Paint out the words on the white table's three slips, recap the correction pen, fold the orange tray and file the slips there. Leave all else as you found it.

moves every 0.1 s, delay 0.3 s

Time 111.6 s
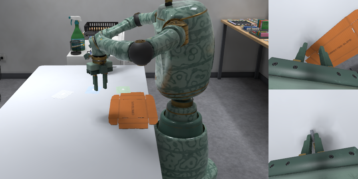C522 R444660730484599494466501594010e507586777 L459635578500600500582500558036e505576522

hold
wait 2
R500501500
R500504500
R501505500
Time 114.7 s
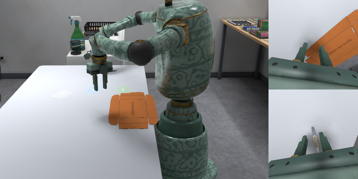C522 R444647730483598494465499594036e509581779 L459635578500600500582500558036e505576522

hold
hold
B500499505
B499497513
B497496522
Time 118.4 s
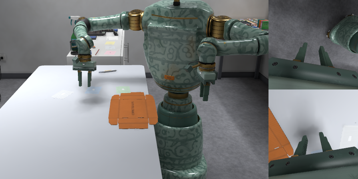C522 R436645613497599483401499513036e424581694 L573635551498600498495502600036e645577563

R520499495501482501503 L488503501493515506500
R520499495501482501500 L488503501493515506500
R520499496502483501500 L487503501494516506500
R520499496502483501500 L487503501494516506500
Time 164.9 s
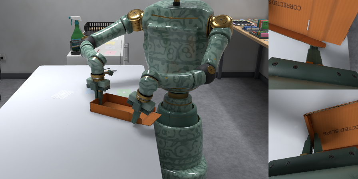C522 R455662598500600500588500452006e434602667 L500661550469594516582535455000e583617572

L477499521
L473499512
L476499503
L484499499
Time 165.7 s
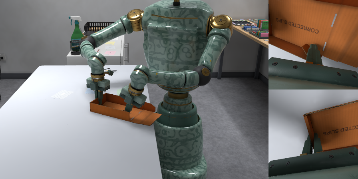C522 R454662598500600500588500452006e434602667 L489661565470594517582534454000e576618577

L548500498
L550500503
L546500510
L540500517
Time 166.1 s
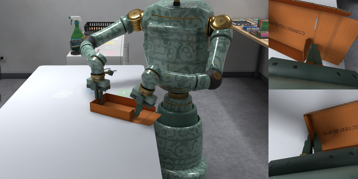C522 R455662597500600500588500452006e434602667 L506661563469594516582535455000e594623573

L533500526
L526499533e527506509
L519499536
L510500535
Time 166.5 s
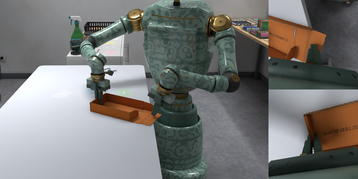C522 R455662598500600500588500452006e434602667 L525661568469594516582535455000e613625573

L492500528
L477500520
L472499504
L474499489
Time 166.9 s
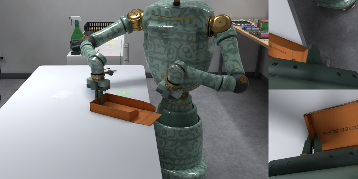C522 R455662598500600500588500452006e434602667 L531661583470594516582534455000e616627577

L475499479
L475500476e474497498
L470500482e470498501
L467499493e467497503
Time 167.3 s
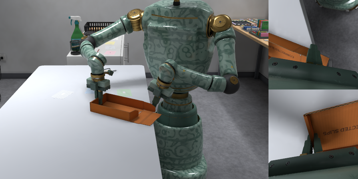C522 R455662598500600500588500452006e434602667 L519661583470594517582534454000e604627576

L469498506
L474499516
L482499519
L491499516
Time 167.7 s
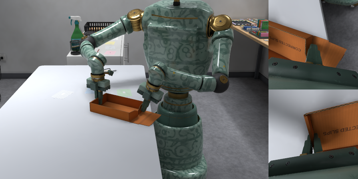C522 R454662598500600500587500451006e434602667 L506661577470594517582534454000e591625577

L501500500
L510499485
L517499480
L520500484
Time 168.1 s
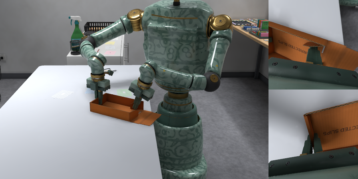C522 R454662598500600500588500452006e434602667 L499661584470594517582534454000e587626578

L514500492
hold
hold
hold
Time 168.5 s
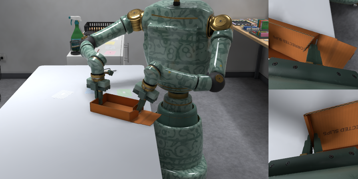C522 R455662598500600500588500452006e434602667 L506661576470594517582535455000e593625576

hold
L514499484503500506500
L528498469507500513500e540508501
L534498464509500516500e545509505
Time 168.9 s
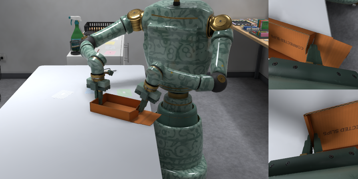C522 R455662598500600500588500452006e434602667 L506661576470594517582535455000e593625576

L533499467508500516500
L531501474508500515500
R500500501499500499500 L530502480508500515500
R500499501497500495500 L521503488506500511500
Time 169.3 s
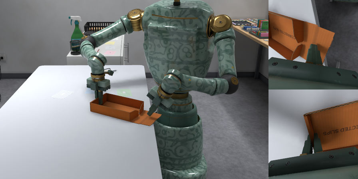C522 R455662597500600500588500452006e434602667 L519661562451583527572556460000e611628577

R499498501495500490500 L509503496503500506500
R498498501495500490500 L494502504
R499498501496500494500 L483501509
R501499500499500500500 L479500512
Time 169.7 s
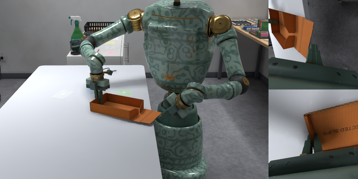C522 R454661598508600496587491452006e433603670 L528662556438570534561571466000e620630580

R501500500503500504500 L480499512
R501501500505500508500 L485497508500500499500
R501501500505500510500 L490494505499500498500
R503500499503500506500 L489490507498500496500
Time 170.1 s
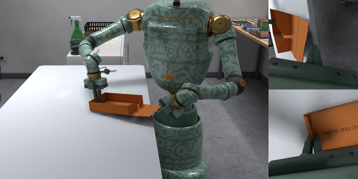C522 R454661598510599495587489452006e433603671 L520662560438570534561571466000e615631581

L486485508496500494500
L485482509496500493500
L484482510496500492500
L482485511495500491500
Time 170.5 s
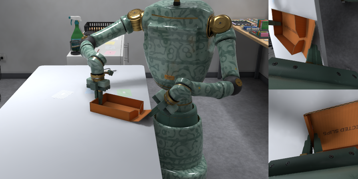C522 R454662598499600500587501451006e434602667 L515658563442575531566566463000e611629578

L481488512495500490510
L482492511494500488507
L483494510493501487530
L488498507492500485500e467484495
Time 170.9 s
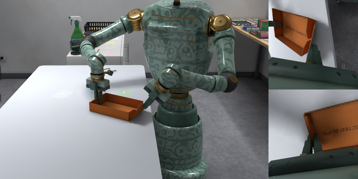C522 R454662598500600500587500451006e434602667 L508651567453584526574554459004e601623572

L493504504491500484540
L495508503491500484517
L496511503491500484504
L496514503491500484500
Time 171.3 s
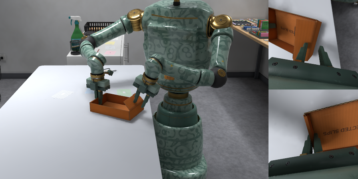C522 R454662598501600500587499451006e433602667 L503650569470594516583534455044e591618570

L496515502492500485500
L498510501495500490500
L500504501
hold
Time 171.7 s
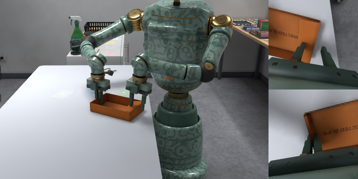C522 R455662598500600500587500452006e434602667 L501655571494600503587507452048e578611571

hold
hold
hold
L500507501500500500495
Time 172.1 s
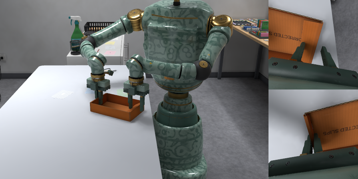C522 R455662598500600500588500452006e434602667 L501657571500600500588500452048e573610573

L499513501500500500490
L500514501
L502511499499500500489
L506505497
L510498495500500500494
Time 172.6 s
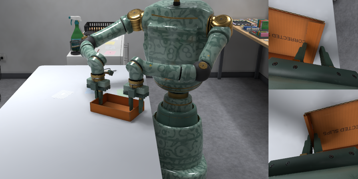C522 R455662598500600500588500452006e434602667 L501661571500600500588501452039e573612574

L511494494
L510493494499500499487
R495500503501500502500 L505495496
R495500503 L499498500499500498486
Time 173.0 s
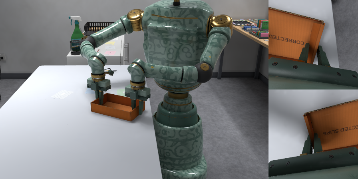C522 R456662597502600499588498452006e434603667 L503662570498600501588502452025e576613573

L495498501
L495498501
hold
L499498501
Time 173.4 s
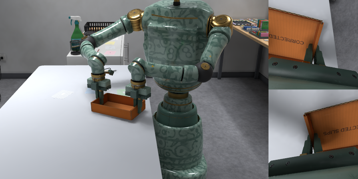C522 R455661597501600500588499452006e434602667 L502661570500600500588500452006e574612573

L500502501
L500506501
L500509500
L500509500
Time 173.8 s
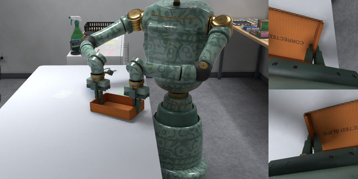C522 R455662598501600500588499452006e434602667 L502661570501600499588499452006e573611573

L501508501
L501508500500500500500
hold
hold
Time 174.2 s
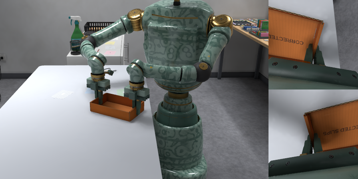C522 R455662598500600500587500452006e434602667 L501663571500600500588500452006e573612574

hold
hold
hold
hold
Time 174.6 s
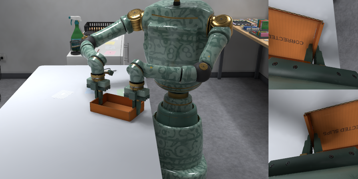C522 R455662598500600500587500452006e434602667 L501663570500600500588500452006e574612574

L501505501500500500510
L500503501500500500514
L499497500
L500492500
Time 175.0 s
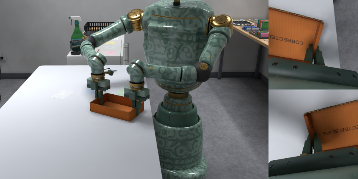C522 R455662598500600500587500452006e434602667 L501663571500600500588500452010e574613574

L501484500
L501478500
L500484501
L500494501500500500503
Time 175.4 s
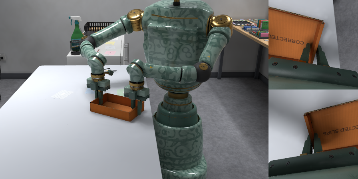C522 R455662598500600500588500452006e434602667 L501661570500600500588500452020e574611573

hold
hold
hold
hold
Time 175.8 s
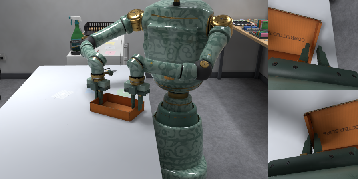C522 R455662598500600500588500452006e434602667 L501657571500600500588500452023e574609572

L500489501
L500480500500500500488
L500485500
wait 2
L501500500500500500489
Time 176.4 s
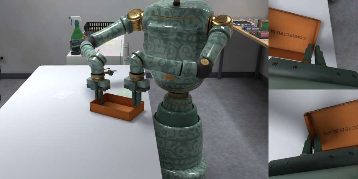C522 R455662598500600500588500452006e434602667 L501651571499600500588500452011e573606570

hold
L500501500
L500505501
L500508501
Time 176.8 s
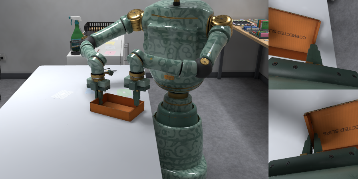C522 R455662598500600500588500452006e434602667 L501651570499600500588500452000e573606570

L501508500
L501507500
R500500500
hold
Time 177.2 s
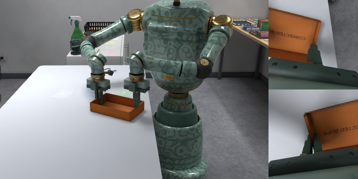C522 R455662598500600500588500452006e434602667 L501653571499600500587500452000e573607571

L501507500
hold
hold
R500499500500500500510 L502504500
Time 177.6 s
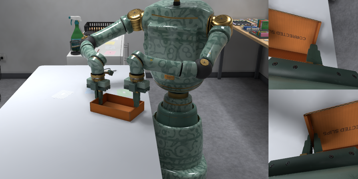C522 R455662598500600500588500452006e434602667 L501653571499600500587501451000e573607571

R500499500500500500507 L503489499
R500499501500500500513 L508473498
R501498502 L522471495500500500500e518487485
R501494502 L536482492
R501478501 L544490489
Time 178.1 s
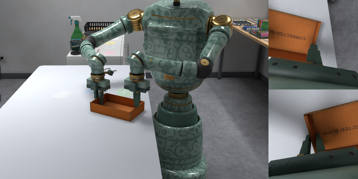C522 R455662598500600500588500452017e433602667 L502650570499600500588500452000e575604568

R500462500500501500506 L548493487
R497466503500506500500 L548493487
R493479506500512500507 L548493488
R490490508501515500500 L548494488e546497495
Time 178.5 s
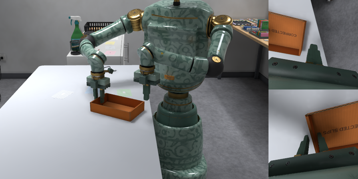C522 R455657598500600500587500452026e433600667 L515643567499600500588501452000e586602563

R488496509501517500507 L548494488e546497499
R488498510500518500500 L549494488e546495501
R488499510500519500507 L549493488e546493504
R488500510500519500500 L549494488e546492507
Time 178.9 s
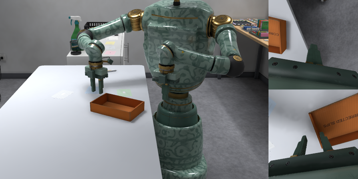C522 R451647601500600500577500436046e429593671 L538640560499600500588501452000e612600559

R487499510500519501508 L548493487e545491510
R488499510501519501500 L548493488e543491513
R488499509500518500507 L545494489
R487500510500518500500 L528497493
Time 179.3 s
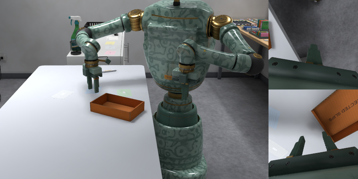C522 R446647605500600500556500417061e427591676 L559637555499600500588501452000e632597561

R488500510500519500507 L510498498
R487500510500519500500
R487499510500519500506
R488499510500518500500 L500500500
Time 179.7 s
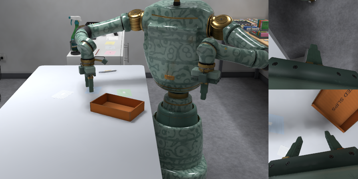C522 R440646609500600500530500405075e426589681 L574635551499600500588501452000e644595565

R488499510500518500506
R488500510501519500500
R488500509501519500504
R488499509500518500500
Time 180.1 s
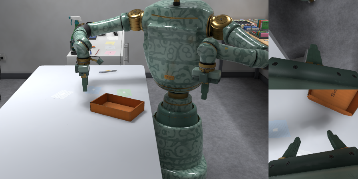C522 R435646614500600500501500400087e425587686 L574635550499600500588500452000e643595565

R488499510500518501504
R488500510500519501500
R488500509500519500503
R487500510500518500500
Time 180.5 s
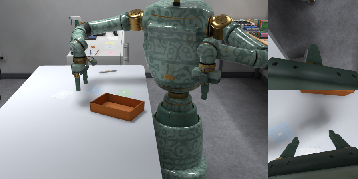C522 R429646618500600500473500404095e425586691 L574635550500600500588500452000e643595565

R488500510500518500500
R488500510500519500500
R488500510500519500503
R488500510500518500500
